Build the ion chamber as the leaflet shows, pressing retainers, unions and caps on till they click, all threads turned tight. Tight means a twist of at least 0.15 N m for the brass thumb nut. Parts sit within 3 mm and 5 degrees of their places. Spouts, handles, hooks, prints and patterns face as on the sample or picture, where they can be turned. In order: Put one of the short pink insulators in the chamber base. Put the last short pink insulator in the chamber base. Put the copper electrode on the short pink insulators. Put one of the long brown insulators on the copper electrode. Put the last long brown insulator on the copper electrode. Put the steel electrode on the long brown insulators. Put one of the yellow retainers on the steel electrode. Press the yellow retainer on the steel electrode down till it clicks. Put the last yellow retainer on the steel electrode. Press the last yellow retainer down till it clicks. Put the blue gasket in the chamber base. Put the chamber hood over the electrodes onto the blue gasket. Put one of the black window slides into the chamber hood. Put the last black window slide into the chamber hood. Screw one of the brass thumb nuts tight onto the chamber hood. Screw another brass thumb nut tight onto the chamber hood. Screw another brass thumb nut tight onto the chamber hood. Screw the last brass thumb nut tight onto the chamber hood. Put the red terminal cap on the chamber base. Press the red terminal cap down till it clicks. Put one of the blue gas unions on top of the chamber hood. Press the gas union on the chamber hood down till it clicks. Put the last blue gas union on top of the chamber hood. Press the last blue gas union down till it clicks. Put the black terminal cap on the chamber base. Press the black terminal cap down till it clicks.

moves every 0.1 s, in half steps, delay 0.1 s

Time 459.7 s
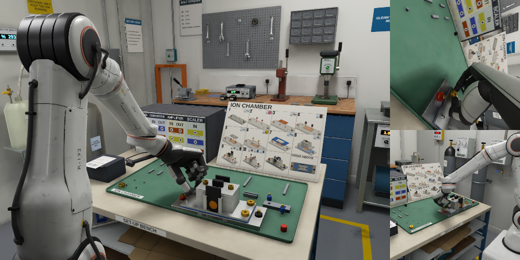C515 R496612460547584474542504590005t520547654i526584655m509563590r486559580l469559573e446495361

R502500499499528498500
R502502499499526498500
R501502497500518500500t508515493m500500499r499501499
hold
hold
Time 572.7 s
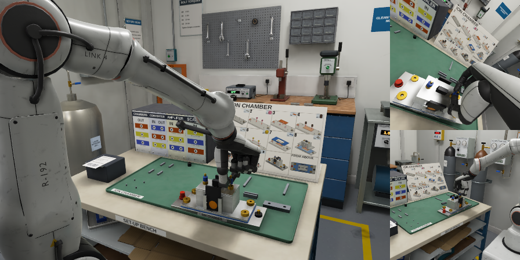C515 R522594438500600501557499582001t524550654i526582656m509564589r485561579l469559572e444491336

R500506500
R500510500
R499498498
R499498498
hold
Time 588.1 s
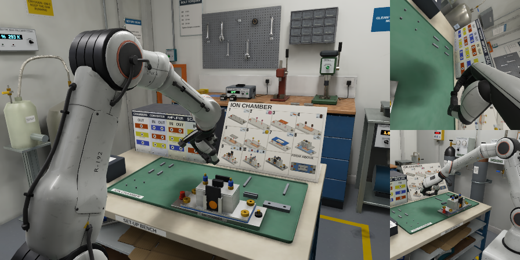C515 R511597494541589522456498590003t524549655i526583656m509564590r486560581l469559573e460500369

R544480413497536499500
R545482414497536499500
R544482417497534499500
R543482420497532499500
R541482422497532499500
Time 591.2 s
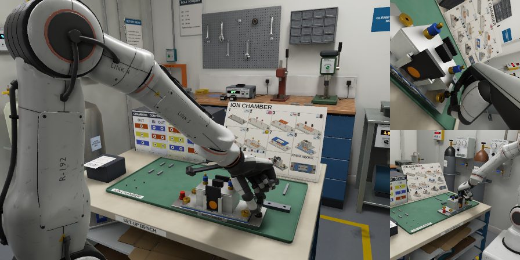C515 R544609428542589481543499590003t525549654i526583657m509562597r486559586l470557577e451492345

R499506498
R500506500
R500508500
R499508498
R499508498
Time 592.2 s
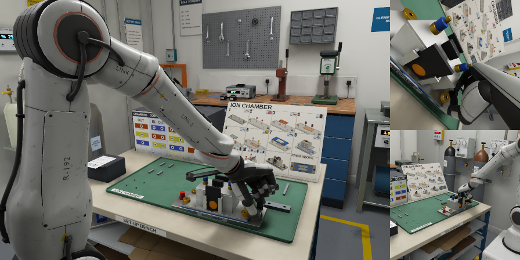C515 R544613428542589481543499590003t525549654i526583656m509562597r486559586l470557577e453492347

Rt500503499i500496499m500500499r500500499l500500499
Ri500497499
Rt500501500i500499500
Rt500499500i500501500m500500501r500500501l500500501
Rt500498500i500502500r500500501
Rt500498500i500502500
Rt501498500i500502500
Ri500502500m500500501r500500501
Rt500499500m500500503r500500503l501499503
Rm500500506l501498504
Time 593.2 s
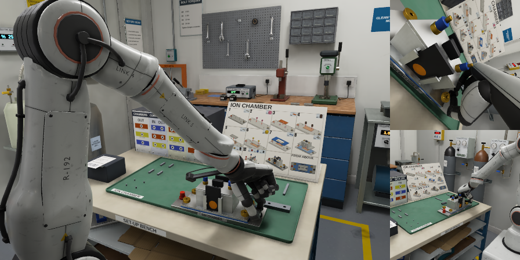C515 R544613428542589481543499591007t525546654i526586656m509562597r486559586l469557578e453492347

R500490500m500500503r499500503l501498504
R500482500m500500503r499500503l500500503
R500476500m500500503l500500503
R499476498r500499502
R499482498m500500503r500499502
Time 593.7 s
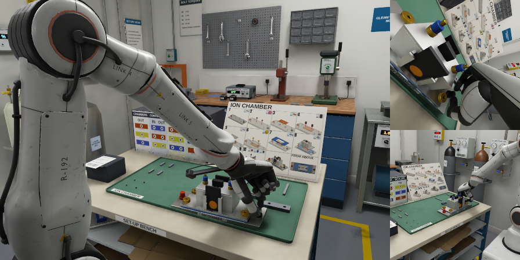C515 R544610428542589481543499590008t525545654i526587657m509562603r485559591l469556583e451492345

hold
Rr500499502
Rt500503500i500497500
R502500499t500505500i500495500
Ri500495500
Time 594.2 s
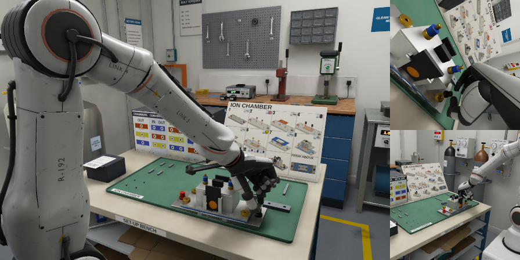C515 R544608428542589481543499591007t525546654i526587657m509562606r486557594l469555584e451492344

Rt500503500i501495500
R500498500t500503500i501495500
Ri501495500
Rt500503500i500495500
Rt500504500i500495500
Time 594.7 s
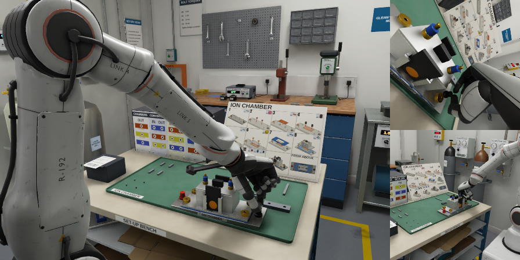C515 R545608428542589481543499590000t525552654i527579657m509562606r486557594l469555584e451492344

hold
Rt500504500
Rt500504500
Rt500504500
Rt500501499i500497498m500500499r500500499
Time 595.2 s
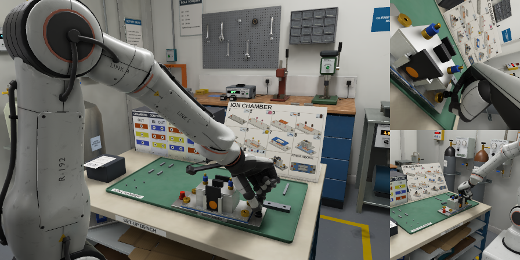C515 R544608428542589481543499591000t525556655i526575657m509562606r486557594l469555584e451492344

Rt500501499m500500496r500500496l501501497
Rm500499495l501501496
Rm500500495r500500496
R499504498m500500496r500501496l500501497
R501508497m500501497
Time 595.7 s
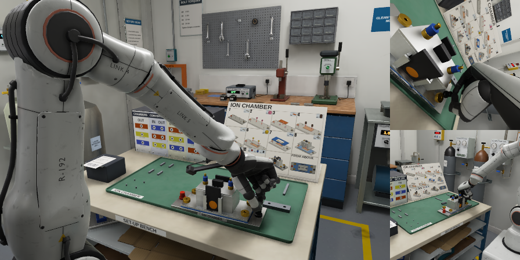C515 R545608428542589481543499590000t524556655i527574657m509562600r486557589l470556581e451492344

R501510497
R501514497m500500499r500501499l501500499
R500516496t501504498i501497499
R500520494t501508497i501493498m500500498r500501498
R500524494t502510495i502491496m500500496r500501496l500501497
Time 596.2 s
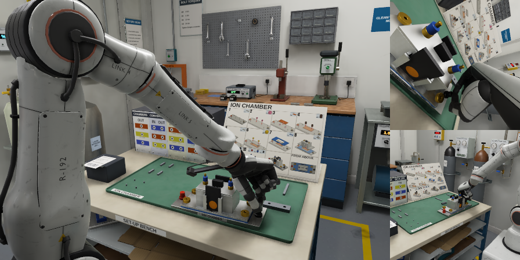C515 R545609428542589482542498591000t524557654i527573655m510562597r486559587l470557578e451492345

R500528494m500500496
R501530491m500500496r500501496l500501497
R498532490t501509497m500501496r499501497l500501497
R498536490r499501497
R501500502500500500500i500492499m500501498r499502498
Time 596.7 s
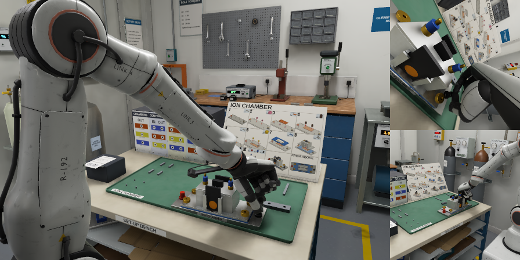C515 R546610429542589483542497591000t524557652i528572653m510563591r486560581l469559574e452492346

hold
Rm500501499r500501499
hold
Rl500500499
hold
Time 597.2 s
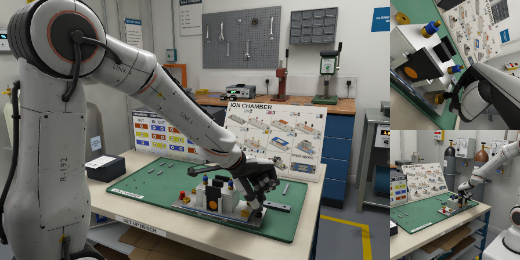C515 R545609429542589484542497591000t524556653i527571654m510564589r486561580l469559573e452492345

hold
R501498497
R501492497
R502480499
R502466499t502509496l501500501
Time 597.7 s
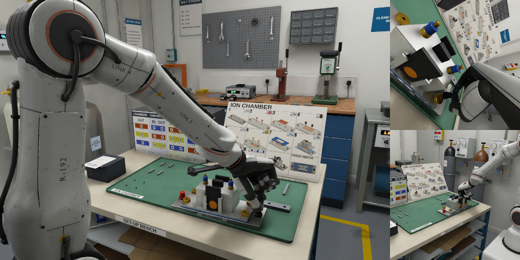C515 R545608429542589483542497591000t524557654i527572656m510564589r486561579l468559572e451492345

R500450500t501500499i500503499m499500503r500499502l502498503
R500438500t500487502i498517501m499498509r500495507l502497508
R499426498t500480501i497524501m499498509r500498509l501498507
R501414497t499481502i497520501m500499506r500499506l500499505
R506408498m500500503r500500503l500500502
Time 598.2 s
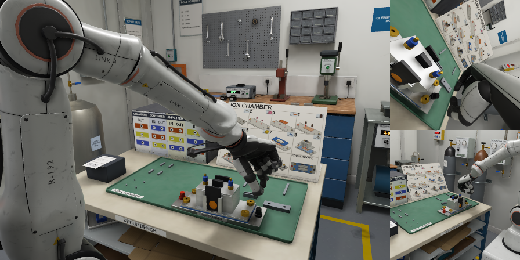C515 R546592429543589483542497591014t524542655i525592657m509562598r486558587l469556579e446491339

R511414495t500497499m500500507r500500503l501500502
R520432490r500500503l501500502
R527450487r500500503l501500502
R525472487r500500503l500500502
R518484491l500500502
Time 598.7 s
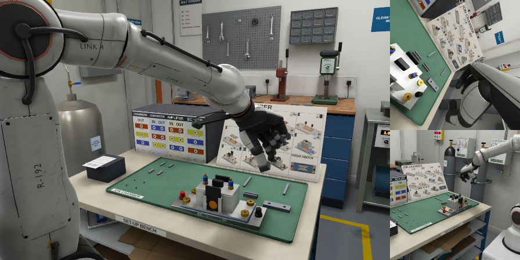C515 R550574427542589483542497591023t524536654i524598657m509562605r486558592l470556583e442491335

R510492494r500499502
R507496495
hold
R500498500
hold
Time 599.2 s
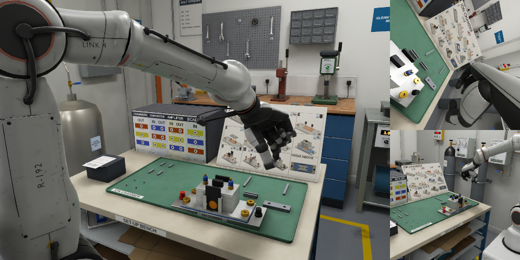C515 R552572426542589483542497591023t524536654i524598657m509562605r486557594l469556584e443491335

hold
hold
hold
hold
hold
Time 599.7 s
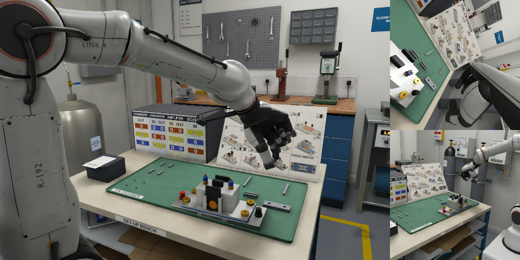C515 R552572426542589483542497591023t524536654i524598657m509562605r486557594l469556584e443491336

hold
hold
hold
hold
hold
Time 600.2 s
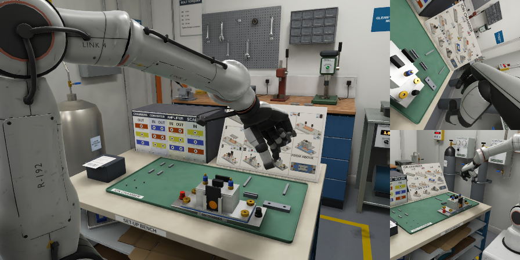C515 R552572426542589483542497591023t524536654i524598657m509562605r486557594l469556584e443491336

done
